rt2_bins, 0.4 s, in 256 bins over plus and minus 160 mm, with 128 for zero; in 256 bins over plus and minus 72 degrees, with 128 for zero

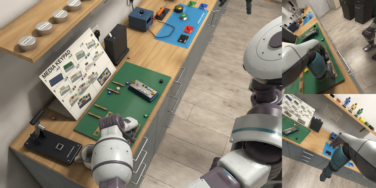R 327 -561 405, 0 0 -100, 100 -9 0, 119, tips 21 -14 152, 30 130 154, 6 130 155. L 574 155 15, 0 10 -100, 2 100 10, 9, tips 24 -37 133, 26 -79 135, 9 -54 93. Camera 262 696 1097, 27 -58 -77, -90 -43 1

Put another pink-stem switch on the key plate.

0 128 128 128 128 128 128 0 128 128 128 128 128 128 128 128 128 128 128 128 128 128 128 253 128 124 128 129 133 128 128 128 128
